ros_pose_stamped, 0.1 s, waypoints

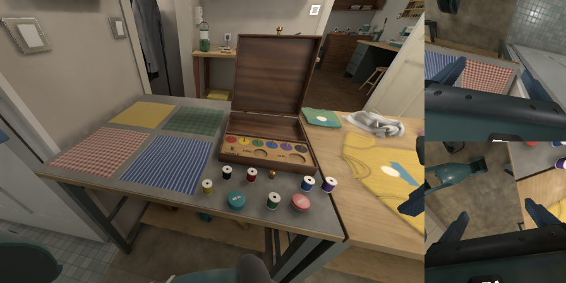R 249 -250 153, 0 1 -100, 99 -12 0, 110. L 267 517 213, 0 0 -100, 0 100 0, 110. Base. Head 12 38. Camera 114 18 389, 77 16 -61, 21 -98 0
right_pose: {position: {x: 0.2485, y: -0.2505, z: 0.1531}, orientation: {x: -0.749, y: -0.662, z: -0.005, w: 0.004}}
right_gripper: {position: 0.1100}
left_pose: {position: {x: 0.2668, y: 0.5172, z: 0.2135}, orientation: {x: 0.000, y: 1.000, z: 0.000, w: 0.000}}
left_gripper: {position: 0.1100}
base: {forward: 0.0000, left: 0.0000, turn_left: 0.000}
head: {pan: 0.208, tilt: 0.662}

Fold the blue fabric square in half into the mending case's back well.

right_pose: {position: {x: 0.2482, y: -0.2499, z: 0.1534}, orientation: {x: -0.746, y: -0.665, z: -0.005, w: 0.003}}
left_pose: {position: {x: 0.2672, y: 0.5235, z: 0.1854}, orientation: {x: 0.036, y: 0.999, z: -0.038, w: 0.013}}
base: {forward: 0.0002, left: 0.0010, turn_left: 0.001}
head: {pan: 0.212, tilt: 0.661}
